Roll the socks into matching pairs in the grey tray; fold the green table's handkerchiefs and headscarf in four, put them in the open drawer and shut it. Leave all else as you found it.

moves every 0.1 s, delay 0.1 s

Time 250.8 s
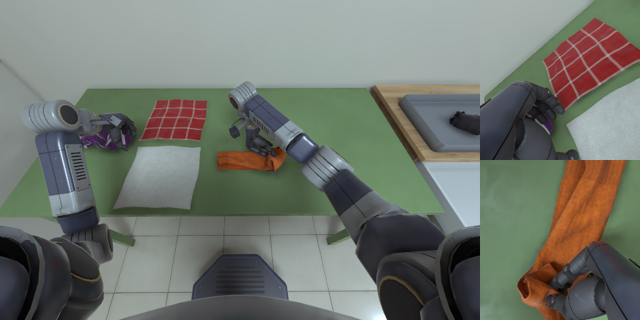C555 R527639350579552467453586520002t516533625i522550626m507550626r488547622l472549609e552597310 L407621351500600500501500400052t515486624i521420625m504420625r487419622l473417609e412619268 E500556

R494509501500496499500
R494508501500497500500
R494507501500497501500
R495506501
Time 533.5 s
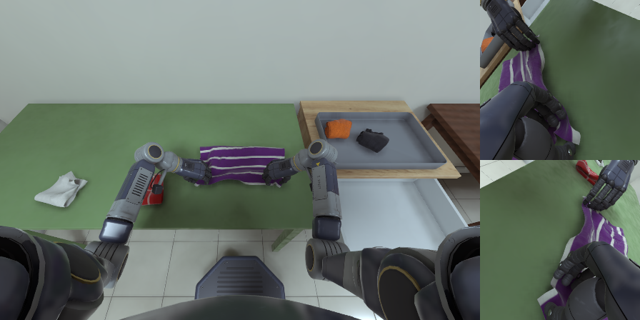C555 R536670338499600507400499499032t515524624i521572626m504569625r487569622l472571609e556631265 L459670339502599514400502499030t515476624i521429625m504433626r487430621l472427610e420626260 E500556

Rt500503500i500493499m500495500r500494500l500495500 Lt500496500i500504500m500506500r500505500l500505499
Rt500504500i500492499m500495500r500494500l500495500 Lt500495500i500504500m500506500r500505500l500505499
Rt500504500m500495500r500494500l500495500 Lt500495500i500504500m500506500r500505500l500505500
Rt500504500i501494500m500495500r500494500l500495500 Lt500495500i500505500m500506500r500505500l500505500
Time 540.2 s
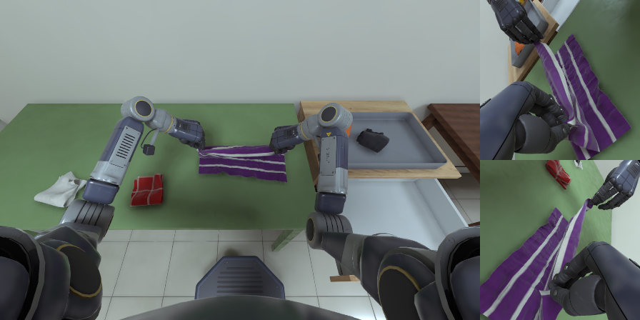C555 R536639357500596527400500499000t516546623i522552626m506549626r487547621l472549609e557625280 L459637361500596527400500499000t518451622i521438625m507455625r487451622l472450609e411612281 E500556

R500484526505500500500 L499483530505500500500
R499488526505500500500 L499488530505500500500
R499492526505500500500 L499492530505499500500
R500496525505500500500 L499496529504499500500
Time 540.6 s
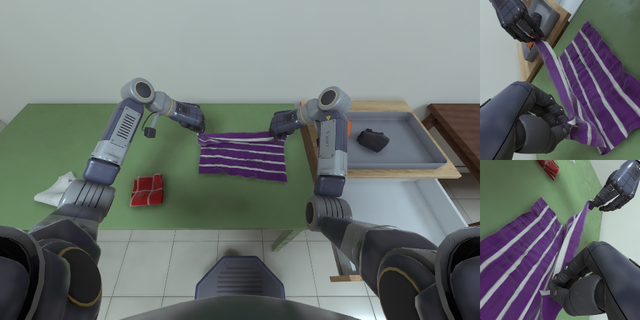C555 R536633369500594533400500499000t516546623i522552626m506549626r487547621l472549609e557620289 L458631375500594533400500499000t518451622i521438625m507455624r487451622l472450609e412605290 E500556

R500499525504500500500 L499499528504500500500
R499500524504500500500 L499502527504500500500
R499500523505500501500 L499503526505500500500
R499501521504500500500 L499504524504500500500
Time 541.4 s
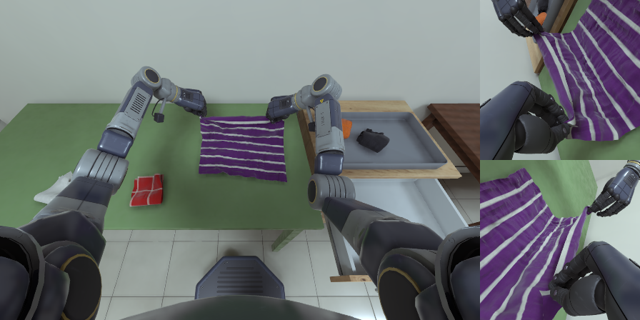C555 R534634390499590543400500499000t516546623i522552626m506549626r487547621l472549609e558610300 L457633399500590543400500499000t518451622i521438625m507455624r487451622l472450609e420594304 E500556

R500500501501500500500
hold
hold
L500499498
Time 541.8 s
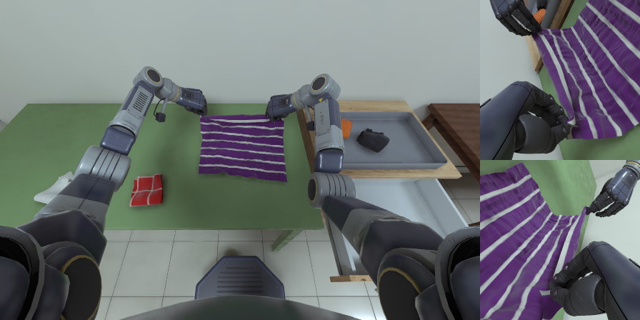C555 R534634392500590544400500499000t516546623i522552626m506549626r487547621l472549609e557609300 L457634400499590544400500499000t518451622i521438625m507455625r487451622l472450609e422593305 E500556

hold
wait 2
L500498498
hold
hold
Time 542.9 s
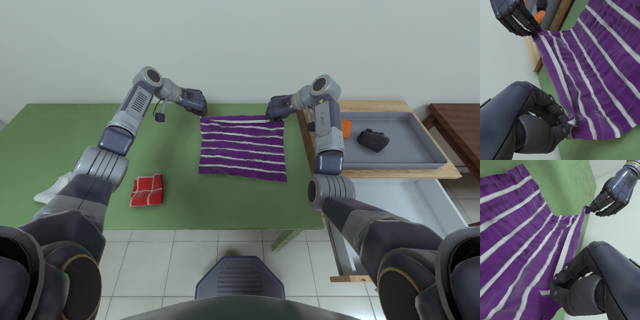C555 R534634390500590543400500500000t516546623i522552626m506548626r487547621l472549609e557611299 L457634398500591543400500500000t518451622i521438625m507455625r487451622l472450609e420593304 E500556

R502500479497502500500 L501500480497502500500
R501501478497502500500 L501501478496502500500
R502502477497501500500 L501502477496502500500
R502504476496501500500 L502504476497502500500
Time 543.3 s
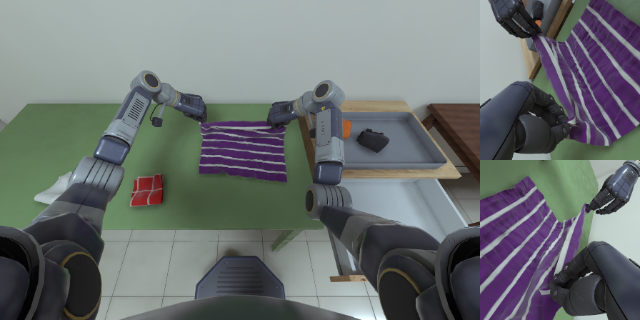C555 R535635381501592539400500502000t516546623i522552626m506548626r487547621l472549609e556615294 L458635390501592539400500502000t518451622i521438625m507455624r487451622l472450609e417598300 E500556

R502506476496502500500 L502506476497501500500
R502508475497502500500 L502508475497501500500
R502510475497502500500 L502510475496502500500
R502512476496501501500 L502511476496502500500e495509489
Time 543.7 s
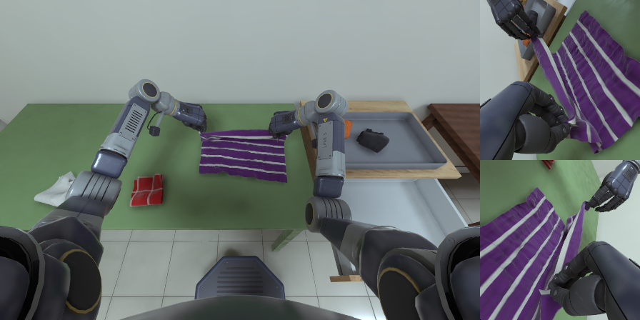C555 R536638370502594534400500505000t516546623i522552626m506548626r487547621l472549609e557621287 L459638379501594534400500504000t518451622i521438625m507455624r487451622l472450609e415604293 E500556

R502514477496501501500 L502513477496501500500e496509488
R502515478497501500500 L502515479497501500500
R502516479497501500500 L502516480497501500500
R502518481496501500500 L502517481496501501500
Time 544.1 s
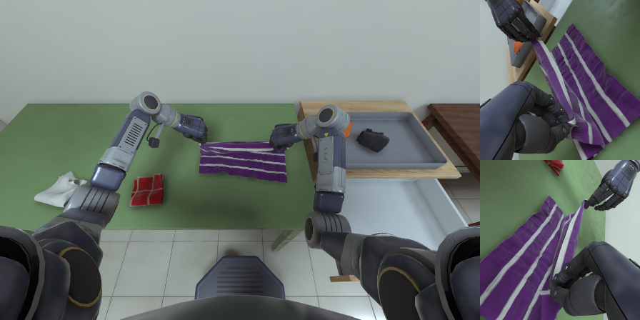C555 R537644360502596529400500507000t516546623i522552626m506548626r487547621l472549609e556626279 L459644369502596529400500506000t518451622i521438625m507455624r487451622l472450609e413609287 E500556

R501519484496501500500 L502518484496501501500
R501518486497501500500 L502518487497501500500
R502517488497501501500 L501518488498501500500
R502517490 L501517490498501500500
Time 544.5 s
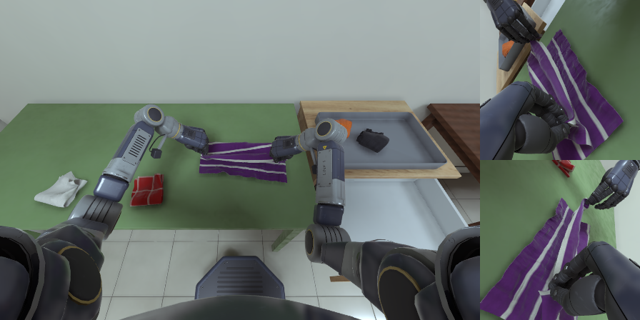C555 R538652353502597524400500508000t516546623i522552626m506548626r487547621l472549609e556629272 L460652362502597524400500508000t518451622i521438625m507455624r487451622l472450609e414613283 E500556

R501517492498501500500 L501516492498501500500
R501515494 L501515493
R501510495 L501510495499501501500
R500504497 L500504498
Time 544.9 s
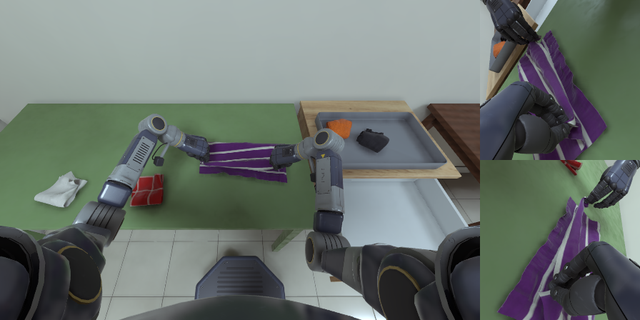C555 R538660349502598521400500509000t516546623i522552626m506549626r487547621l472549609e556630268 L461660359502598521400500509000t518451622i521438625m507455624r487451622l472450609e416616280 E500556

L500500499500500500500
hold
hold
hold
R501501494499500500500 L500500497
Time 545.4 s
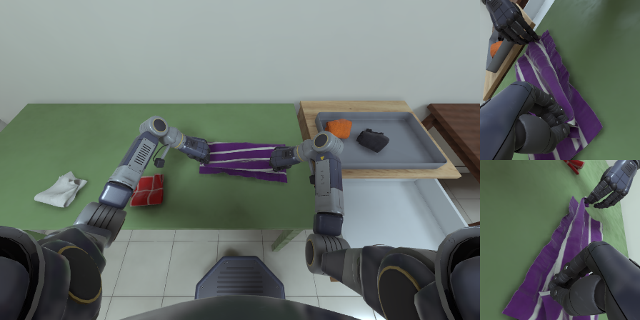C555 R538661349502598521400500509000t516546623i522552626m506549626r487547621l472549609e556630267 L461661358502598521400500510000t518451622i521438625m507455624r487451622l472450609e416616280 E500556

R501502490 L500502494499500500500
R501504490499500501500 L500504494
R501505493498500501500 L500506497499500500500
R501508497497501500500 L500507501497500501500
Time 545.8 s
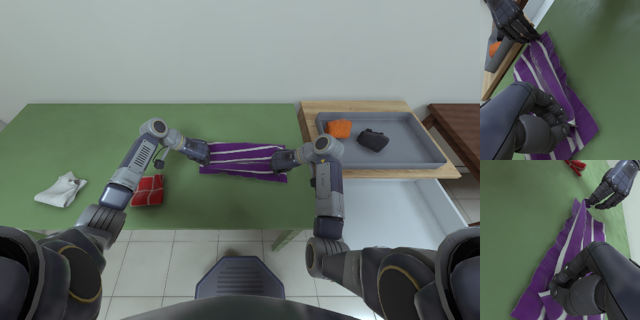C555 R538662346502598520400500509000t516546623i522552626m506549626r487547621l472549609e556631264 L461662357502598520400500510000t518451622i521438625m507455624r487451622l472450609e416617279 E500556

R501510501497501500500 L500508504496500501500
R501510503497500500500 L500508506497500500500
R501508504497500500500 L501507506498500500500
R501504503 L500504503
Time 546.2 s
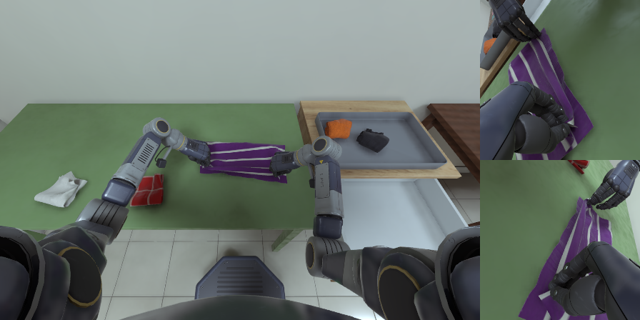C555 R539666346502599515400500510000t516546623i522552626m506549626r487547621l472549609e556631266 L460666358502599515400500510000t518451622i521438625m507455624r487451622l472450609e417615282 E500556

R500501500
hold
hold
hold
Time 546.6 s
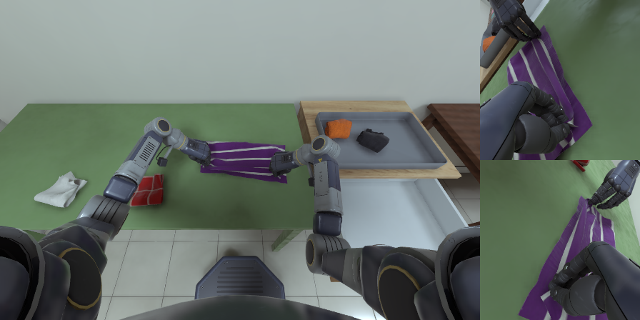C555 R539668347502599514400500510000t516546623i522552626m506549626r487547621l472549609e556630267 L460667359501599514400500509000t518451622i521438625m507455624r487451622l472450609e418614284 E500556

hold
R502500499t503527485i497479490m499489493r500501500 L499500499t501475486
R503499499t501514492i499491496m499497496r500507501l499506501 L498500499t500487493i499511496m498500499r500494501l499494501
R504499499t499492500i500506500m498514501r499516501l499514501 L497499500t498510501i500500499m497485501r500487501l499486501
R504499499t499477502i499514499m498517500r500517501l500520500 L497499500t497523502i500493500m499479501r500484500l499481500
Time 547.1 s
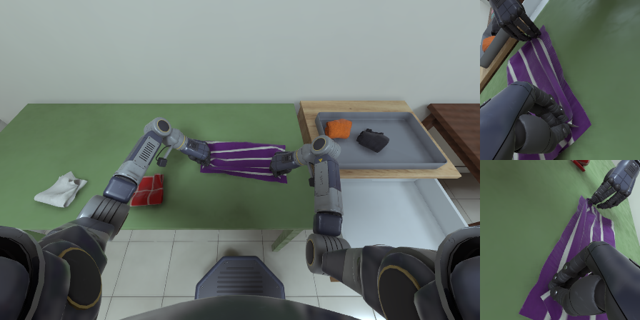C555 R539668347502599514400500510000t516546623i522553626m506549626r487549622l472550609e556630267 L460667359501599514400500510000t518451622i521438625m506455624r487450622l472448610e418614284 E500556

R503500499t499475502i499516500m499514499r500517500 L497499499t497527502i500491500m500479501r501489499l500487500
R503500499t500482502i499513499m500511499r501510499l501508499 L497499499m499487500r501492499l501493499
R504499498t500494500l501505499 L497499500t500507500i500497500r500493500l501496499
R504499498t500500501i500502499l501503500 L496499500r500495500
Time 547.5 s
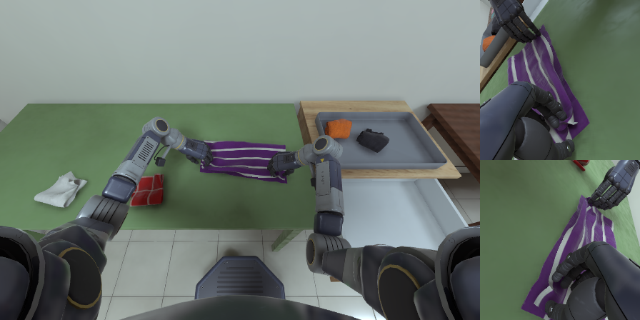C555 R541668347502599514400500510029t515524624i521568626m504567625r487569622l472570609e556630267 L459667359501599514400500510029t515476624i521430625m505433625r488434622l472431610e417614284 E500556

R503500499t500501500m500501500 L497499499i500501500
R503500499t500501500i500499500 L497499499
R503499499 L498500499
R502498499 L498499499e497496503
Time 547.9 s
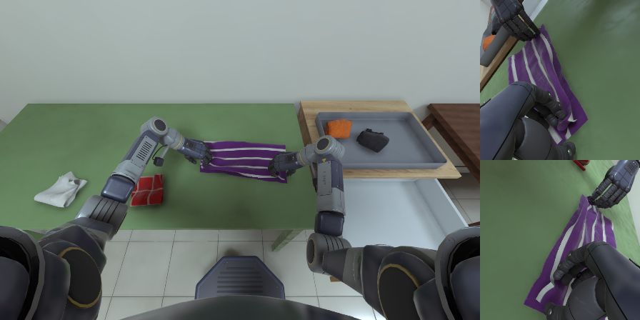C555 R542668346502599514400500510032t515523624i521570625m504570626r487570621l473573609e556630267 L457667359501599514400500510031t515477624i521430625m504431625r488430622l472428609e417614284 E500556

R501495499 L499495499
R500492499 L500491499
R500487499 L501486499
R500482499 L500482499
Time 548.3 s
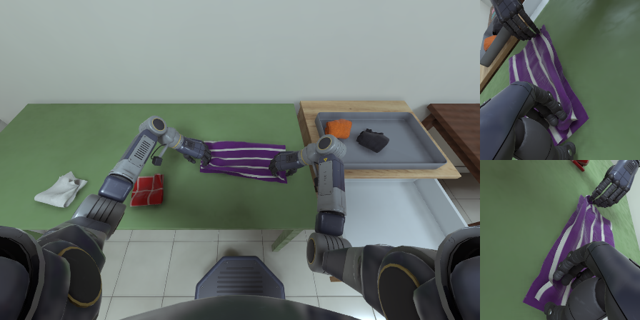C555 R543666346502599514401500510032t515524624i521570625m504570626r487570621l473573609e557630267 L456665359501599514400500510031t515476624i521430625m504431625r488430622l472428609e416613284 E500556

R500479499 L500479499
R500479499 L500479499
R500487499 L500487499
hold
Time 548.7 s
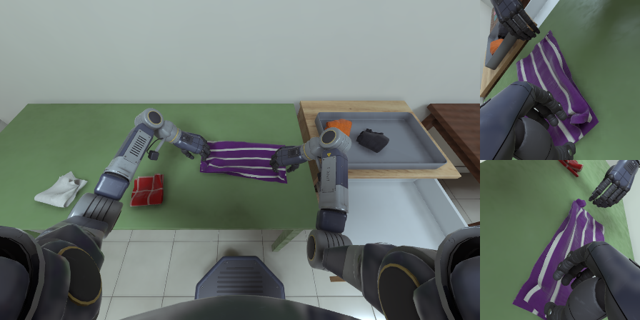C555 R543658346502599514400500510032t515524624i521570625m504570626r487570621l473573609e557629269 L456657360501599514400500509031t515476624i521430625m504431625r488430622l472428609e414612284 E500556

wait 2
R501499499
R501499499500499500500t500496500i500505501m500504500r500505500l500504500 L501499499t500505500i500495500m500495500r500495500l500495500
R500499500500497500500t500487500i500513501m500513500r500512500l500511500 L501499499500496500500t500513500i500486500m500486500r500488500l501488500
R499499501500496500500t500481500i500519500m500519500r500514501l500517499 L502499500499492499500t500521500i500479500m500483501r500483501l500480499
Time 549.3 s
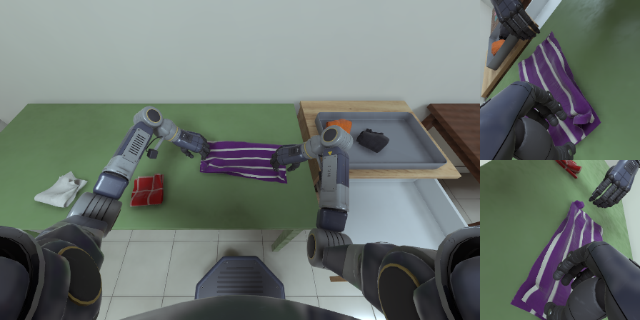C555 R543657346502599514400500509033t515523624i521571625m504571626r487571621l473573609e557629270 L456656360501599514400500510033t515477624i521429625m504430625r488429622l472427609e414611285 E500556

R499500502499495500500r500514500l500514499 L502499501499490499500t500520500i500480500m500481500r500483501l500481497
R499500502499493500500r500509500 L502499501500488500500i500488500m500487500r500486500
R499499501499493500500 L503500501500487499500r500492499
R499499501499493500500r500502500l500501500 L503499501499487499500
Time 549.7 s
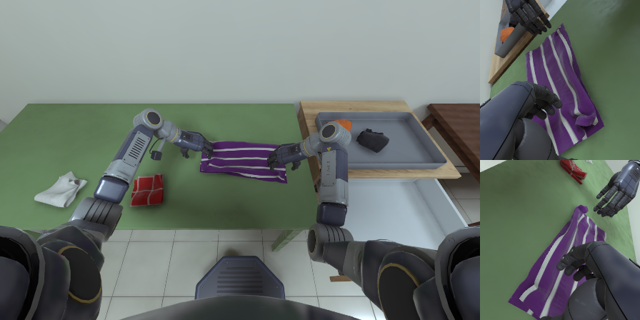C555 R542657347501599513400500501069t515505624i521589625m504589626r487588622l472591609e558628273 L457656360500599513400501494077t515499624i521406625m504408625r488408623l473406607e415614282 E500556

R498500502499492500500 L503499502499486499500
R498500502499492500500 L504499503500485499500e501505493
R499499503499492500500 L504500502500485499500
R499500503499491500500e510494512 L504499502499485499500
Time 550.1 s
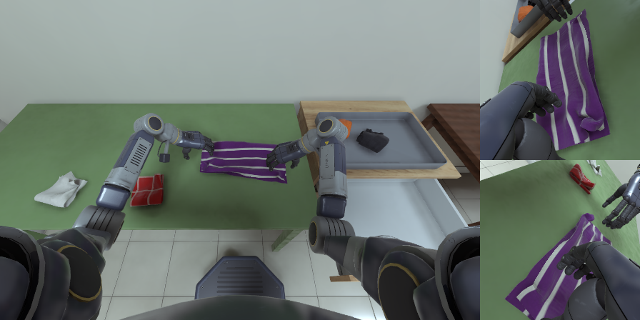C555 R541657349499599511401501489071t515504624i521589625m504590625r487590622l472591609e559626278 L459656362499599512404502473081t515501624i521405625m504406625r488405622l473407608e416617278 E500556

R498500503499490500500 L505499503499484499500
R499500503499491500500e509492513 L505499504499483499500
R498500503499491500500 L505499504499483499500
R498500502499490499500e510490513 L505500503499482499500
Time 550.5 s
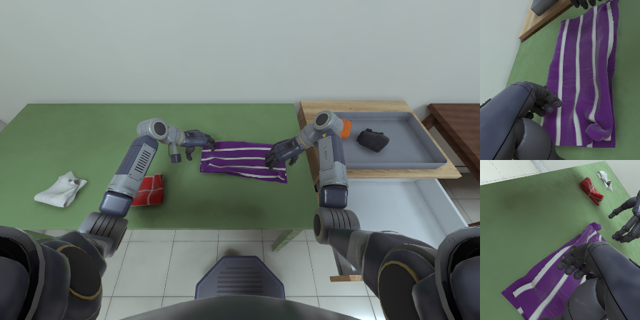C555 R541657350498600509403500475071t515504624i521589625m504590625r487590622l472591609e562623283 L460656363498600510414503449081t515501624i521405625m504406625r488405622l473407608e418619275 E500556

R497500502499490499500 L506500504499482499500
R499501503499490500500 L506499504500482499500
R498501503498490500500 L505499504500482499500
R498500503498490500500 L505499505499482499500
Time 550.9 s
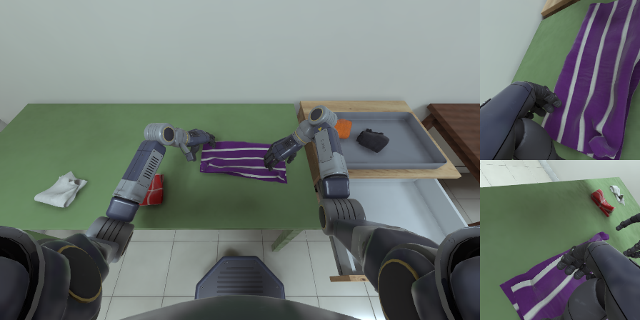C555 R540657352498600507408500460071t515504624i521589625m504590625r487590622l472591609e565619288 L463656365497600508431504428081t515501624i521405625m504406625r488405622l473407608e421622273 E500556

R497500503499490500500 L506499505499482499500
R497501503499490500500 L506500505499483499500
R498501503499490500500 L506499505499483499500
R498501503499491500500 L505499505499483499500
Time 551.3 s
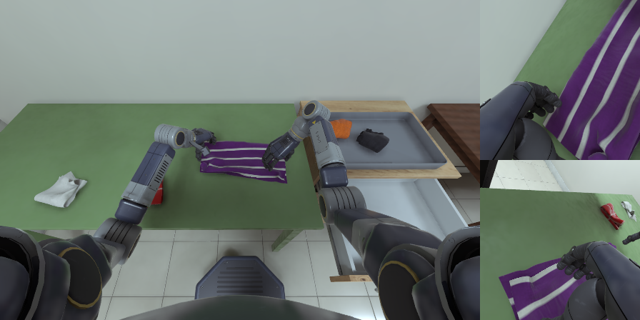C555 R538658353497600504416499446071t515504624i521589625m504590625r487590622l472591609e565614294 L465656368497600505453503412081t515501624i521405625m504406625r488404622l473407608e425624273 E500556

R498501503499491499500 L505499504499483499500
R498501502499491499500 L506500504499483499500
R498501502499492500500 L506500505500484499500
R497501502499492500500 L505500505500485499500
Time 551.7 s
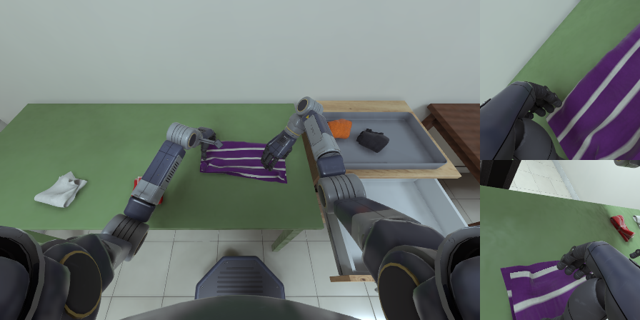C555 R538659355498600501424499435071t515504624i521589625m504590625r487590622l472591609e564609300 L467656370498600503478502402081t515501624i521405625m504406625r488405622l473407608e429624275 E500556

R497502502499492500500 L504503504499486499500
R498505502500492499500 L504506504500487499500e505497509
R498508502500493499500 L505511504500488500500e505498508
R498509501500494499500 L505515504500488500500e507498507
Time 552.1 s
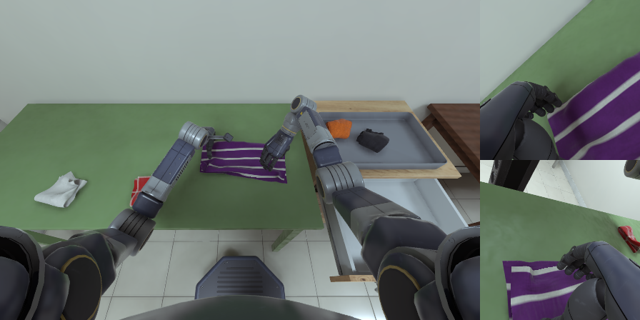C555 R536661356498600500433498426071t515504624i521589625m504590625r487590622l472591609e561604305 L469658373499600502500502400081t515501624i521405625m504406625r488405622l473407608e432623278 E500556

R499509501500494500500 L504516504500489499500
R499508500500495500500 L504513503500491499500
L502507501501495500500
R500500498500499499500
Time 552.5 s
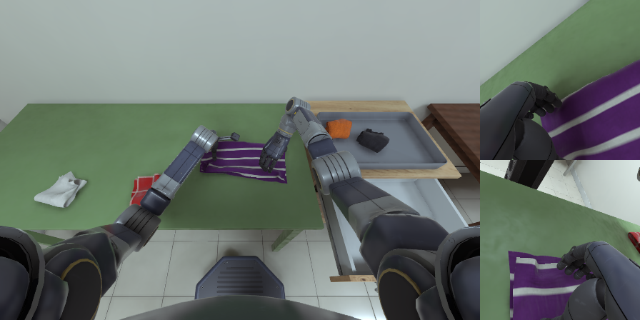C555 R536665357498600499440498420071t515504624i521589625m504590625r487590622l472591609e558599308 L471664375500600501517501401081t515501624i521405625m504406625r488405622l473407608e435623281 E500556

L500499498500500500500
R500499498500500500500 L500499499
hold
hold
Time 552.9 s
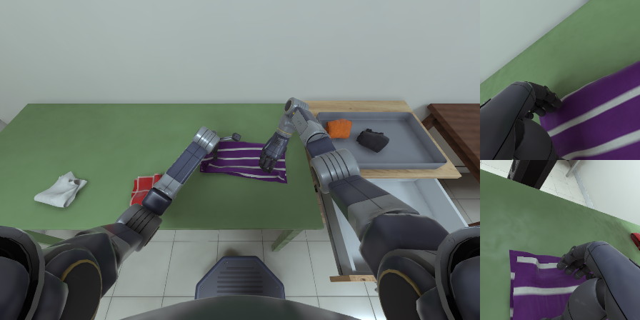C555 R536665357499600499441499420071t515504624i521589625m504590625r487590622l472591609e558599309 L472665375499600502518502402081t515501624i521405625m504406625r488405622l473407608e435623281 E500556

hold
hold
R500498497
hold
hold
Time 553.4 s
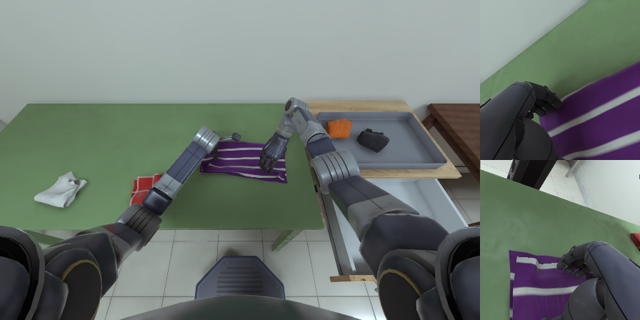C555 R536665357499600499441498420071t515504624i521589625m504590625r487590622l472591609e558599309 L472665375499600502518502402081t515501624i521405625m504406625r488405622l473407608e435623281 E500556

R500499498
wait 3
Re504495503
Re508493504
Re508492504
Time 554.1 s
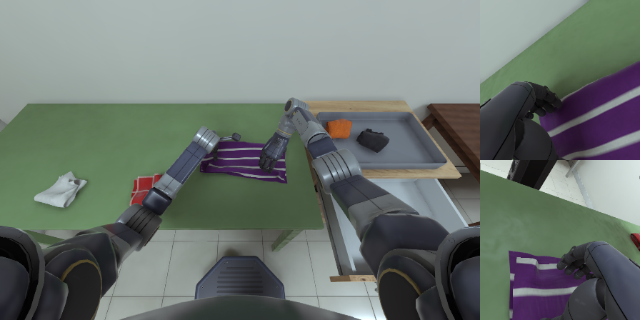C555 R536665357499600499441498420071t515504624i521589625m504590625r487590622l472591609e559599309 L472665375499600502518502402081t515501624i521405625m504406625r488405622l473407608e436623281 E500556

Re507492504
Re506492504
Re505491504
Re505490505
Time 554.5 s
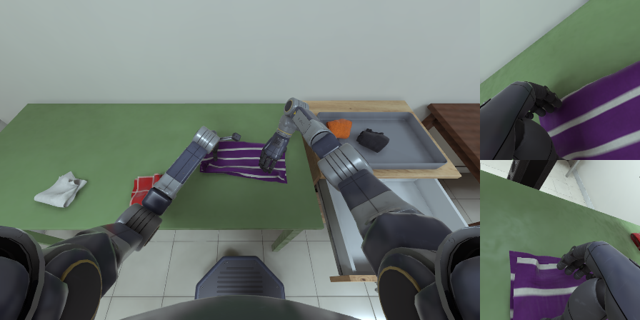C555 R536665357499600499441498420071t515504624i521589625m504590625r487590622l472591609e563596310 L472665375499600502518502402081t515501624i521405625m504406625r488405622l473407608e435623281 E500556

Re504490505
R500499498e503491505
Re502490505
Re501490505
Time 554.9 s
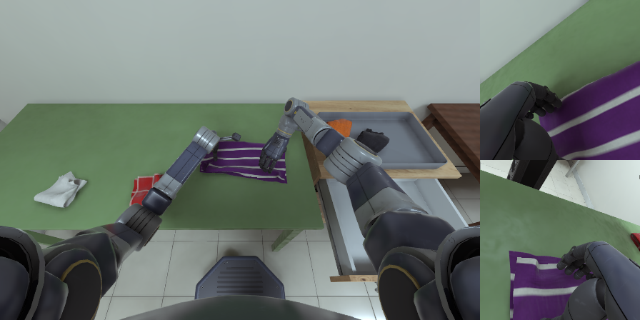C555 R536665357499600499441499420071t515504624i521589625m504590625r487590622l472591609e566592312 L472665375499600502518502402081t515501624i521405625m504406625r488405622l473407608e435622281 E500556

Re500490505
Re499490505
Re498490505
Re498490505
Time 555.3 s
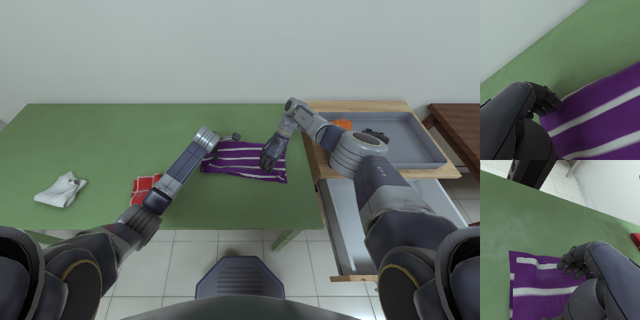C555 R536665357499600499441498420071t515504624i521589625m504590625r487590622l472591609e568588313 L472665375499600502518502402081t515501624i521405625m504406625r488405622l473407608e435623281 E500556

Re497490505
Re495490504
Re494491504
Re494491504
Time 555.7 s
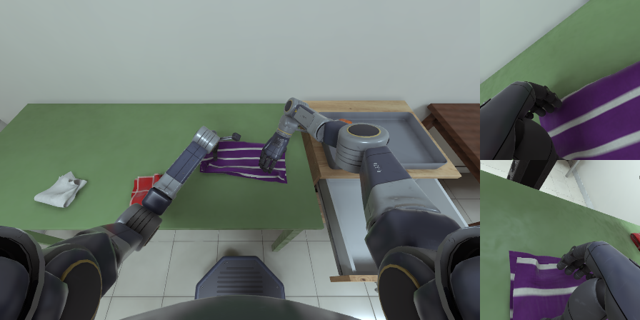C555 R536665357499600499441498420071t515504624i521589625m504590625r487590622l472591609e567584315 L472665375499600502518502402081t515501624i521405625m504406625r488405622l473407608e435623281 E500556

Re493492504
Re492492504
Re492493504
Re492494503
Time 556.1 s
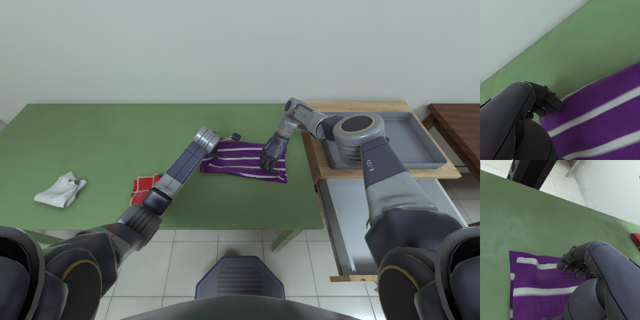C555 R536665357499600499441499420071t515504624i521589625m504590625r487590622l472591609e566579317 L472665375499600502518502402081t515501624i521405625m504406625r488405622l473407608e435623281 E500556

R500502498 L500502499
R500506498501500500500 L500507499499500500500
R500508497 L500510499
R500508497 L500508499
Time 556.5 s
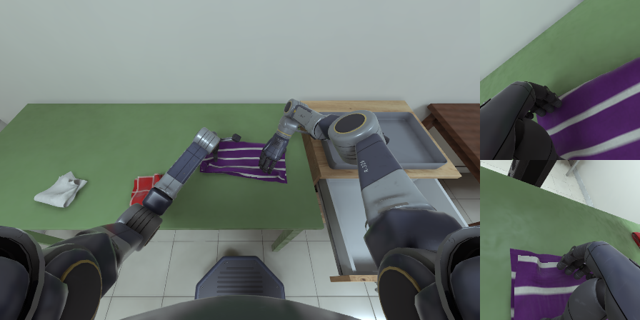C555 R536667357499600499441499420071t515504624i521589625m504590625r487590622l472591609e564578318 L472667375499600501518501402081t515501624i521405625m504406625r488405622l473407608e436623281 E500556

R500507497 L500507498
R500505498 L500505499
L500503499
hold
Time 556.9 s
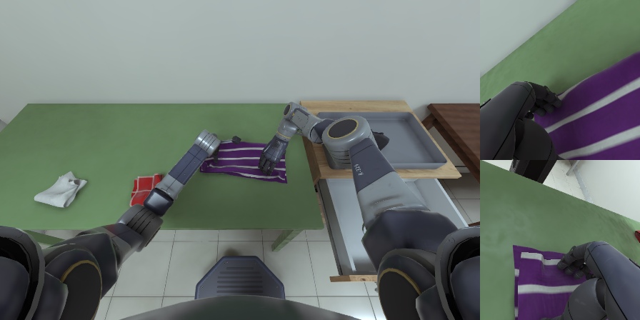C555 R536670357499600500441499420071t515504624i521589625m504590625r487590622l472591609e561581317 L472670375499600501518501402081t515501624i521405625m504406625r488405622l473407608e436623281 E500556

R499502495500502499500 L501501501500502500500
R498502491500505499500e521495497 L501501503500505500500m501499500
R496501487500508500500e528493497 L502501505499508500500
R495501485500509500500t500502500 L503501505499509500500
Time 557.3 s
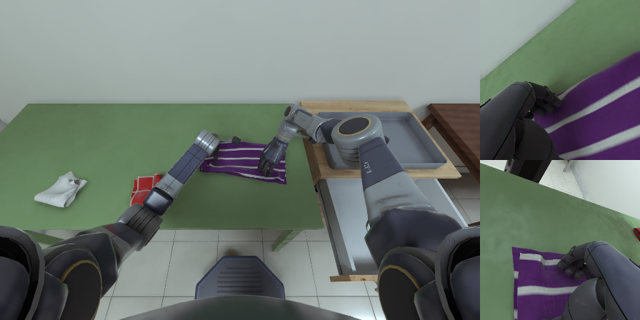C555 R535670355500600500436499423071t515503624i521589625m504588625r487590622l472591609e566580317 L472670377499600501513501401082t515502624i521405625m504406625r488405622l473407608e436623281 E500556

R495501484500509500500 L503501506500509499500t500499501
R495501483500510500500 L503501506500510499500
R494501483500511500500t501502500m499503500 L504501505500511500500m500499501
R493501482500511500500 L505501505500511500500
